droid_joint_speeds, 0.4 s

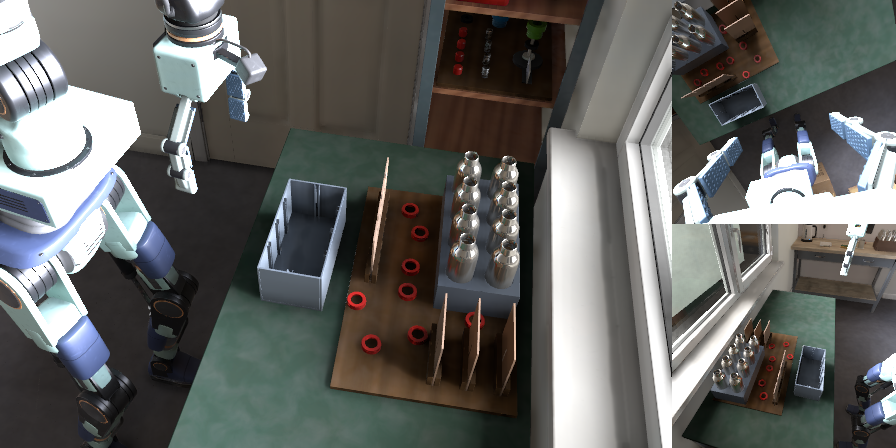R joints 20 3 8 98 0 79 -12, 424 -86 493, 0 0 -100, 0 -100 0, 138. Torso joints 452. Base. Camera 800 -658 1101, -22 63 -75, 94 35 1

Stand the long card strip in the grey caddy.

[0.00, 0.00, 0.00, 0.00, 0.00, 0.00, 0.00, 0.00, 0.000, 0.052, 0.115, 0.316]
